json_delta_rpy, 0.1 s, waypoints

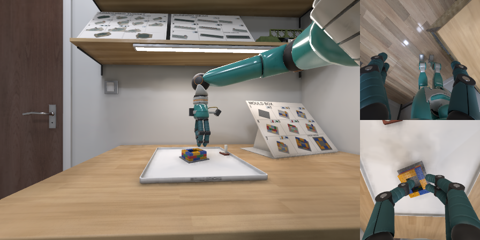R 434 -465 76, 1 0 -100, -79 61 -1, 21, tips 0 -20 146, 12 19 147, -12 19 147. L 470 155 219, 0 0 -100, 0 -100 0, 126, tips 0 75 145, 12 -74 147, -12 -74 147. Base. Head -46 0. Camera 158 -65 161, 70 -72 0, -72 -70 0

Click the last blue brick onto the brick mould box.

{"right": {"position": {"x": 1.4, "y": -4.3, "z": -4.0}, "thumb": {"thumb_x": 0.0, "thumb_y": 0.9, "thumb_z": 0.0}, "index": {"index_x": 0.0, "index_y": -0.3, "index_z": 0.5}, "middle": {"middle_x": 0.0, "middle_y": -0.1, "middle_z": -0.3}}, "left": {"position": {"x": -0.1, "y": 0.1, "z": 0.8}}, "base": {"forward": -0.2, "left": 0.3, "turn_left": 0.0}, "head": {"pan": 0.1, "tilt": 0.0}}
